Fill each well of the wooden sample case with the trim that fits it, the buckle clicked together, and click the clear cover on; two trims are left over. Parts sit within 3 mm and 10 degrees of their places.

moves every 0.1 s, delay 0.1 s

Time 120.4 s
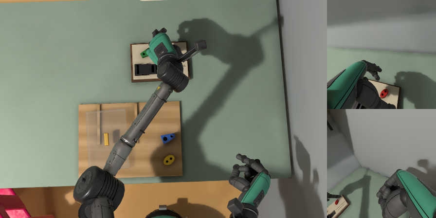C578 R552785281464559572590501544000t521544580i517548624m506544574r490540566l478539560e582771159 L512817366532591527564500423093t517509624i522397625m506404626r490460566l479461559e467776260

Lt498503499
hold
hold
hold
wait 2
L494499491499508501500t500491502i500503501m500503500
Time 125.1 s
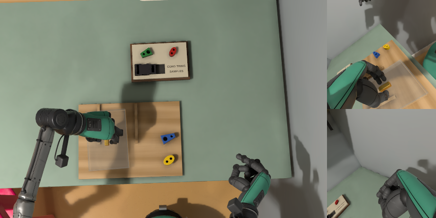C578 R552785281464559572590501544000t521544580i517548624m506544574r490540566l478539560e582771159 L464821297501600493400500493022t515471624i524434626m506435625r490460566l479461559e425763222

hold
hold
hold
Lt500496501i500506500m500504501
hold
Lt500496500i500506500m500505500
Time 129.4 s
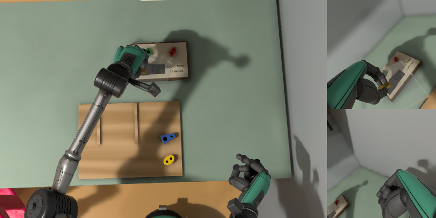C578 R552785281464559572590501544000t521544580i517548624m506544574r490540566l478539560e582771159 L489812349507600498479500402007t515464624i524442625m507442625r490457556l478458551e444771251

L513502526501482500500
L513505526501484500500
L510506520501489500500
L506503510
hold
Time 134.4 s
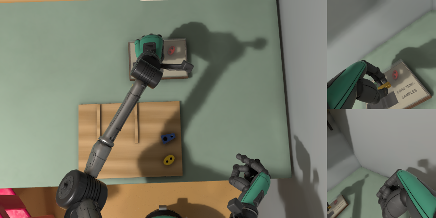C578 R552785281464559572590501544000t521544580i517548624m506544574r490540566l478539560e582771159 L501820359509600502506501400007t516464624i524442625m507442625r490457556l478458551e457774258

L500502500e498498501
L500505500
L500505499
hold
hold
Lt501487496i499507498m499507497
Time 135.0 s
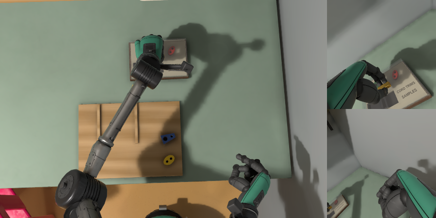C578 R552785281464559572590501544000t521544580i517548624m506544574r490540566l478539560e582771159 L501822359509600502506502400008t515465624i524441625m507441625r490457556l478458551e457774258

Lt500495499i499502499m500503499
Lt500501500i500499500m500499500
Lt500501500i500499500m500499500
Lt500502500i500498500m500498500
Lt500502500i500498500m500498500
Lt500506500i500494500m500494500r500501501l500501501
Lt500511500i500489500m500487499r500501502
Lt500515500i500485500m500480499r500502506l500501504
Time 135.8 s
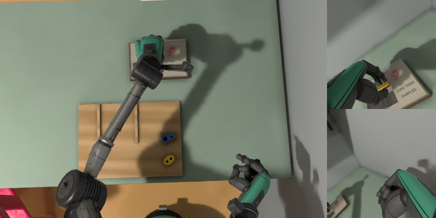C578 R552785281464559572590501544000t521544580i517548624m506544574r490540566l478539560e582771159 L501822359509600502506501400018t515469624i524436625m507436625r490458556l478459551e457774258

Lt500517500i500483500m500481499r500501504l500501503
Lt500514500i500488500m500488500l501501506
Li500493500m500496501r500502503
Lr500502503l501501504
Lr500501503l500500502
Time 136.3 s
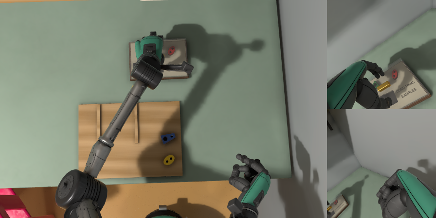C578 R552785281464559572590501544000t521544580i517548624m506544574r490540566l478539560e582771159 L501822359509600502506501400059t515490624i524416625m507415625r490460563l479461558e457774258

Ll500500501
Lr500499501
L500498500r500499501
L500490500r500499501
L500480500
L500469497
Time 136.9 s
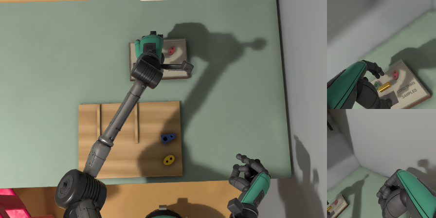C578 R552785281464559572590501544000t521544580i517548624m506544574r490540566l478539560e582771159 L501818359509600502506502400060t515491624i524416625m507416625r490460566l479461559e456774258

L499464492500500499500
L498466485500500492500
L496474479500500486500
L494480475500500482500
L493481475501501481500
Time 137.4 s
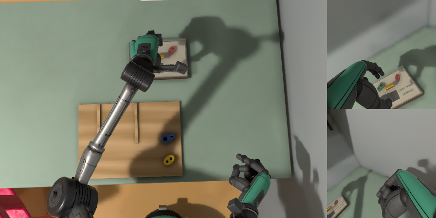C578 R552785281464559572590501544000t521544580i517548624m506544574r490540566l478539560e582771159 L500803351525597503506502400060t515491624i524416625m507416625r490460566l479461559e450775251

L494482474501501481500
L494483474500500481500
L494484473500500481500
L494486475500500483500
L496491484500501489500
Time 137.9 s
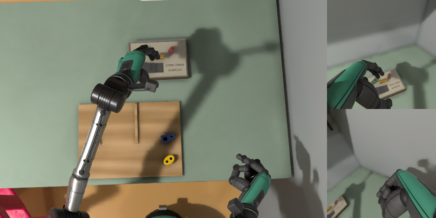C578 R552785281464559572590501544000t521544580i517548624m506544574r490540566l478539560e582771159 L498795339552585505506502400060t515491624i524416625m507416625r490460566l479461559e448780237

L499496494500500495500
hold
hold
hold
hold
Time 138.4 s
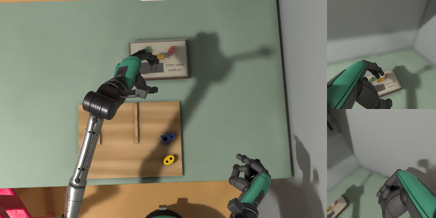C578 R552785281464559572590501544000t521544580i517548624m506544574r490540566l478539560e582771159 L498794337558582505507501400060t515491624i524416625m507416625r490460566l479461559e448782232

hold
hold
hold
hold
hold
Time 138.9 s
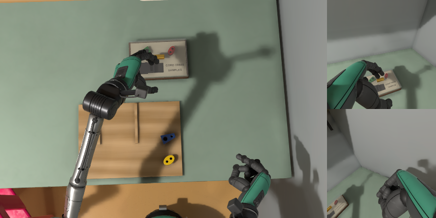C578 R552785281464559572590501544000t521544580i517548624m506544574r490540566l478539560e582771159 L498793337558582505507501400060t515491624i524416625m507416625r490460566l479461559e448782232

hold
hold
hold
hold
hold
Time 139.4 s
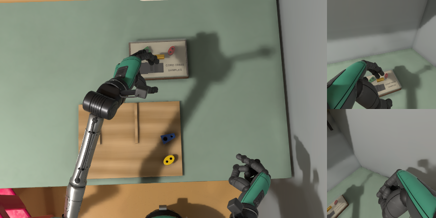C578 R552785281464559572590501544000t521544580i517548624m506544574r490540566l478539560e582771159 L498793337558582505507501400060t515491624i524416625m507416625r490460566l479461559e448782232

done
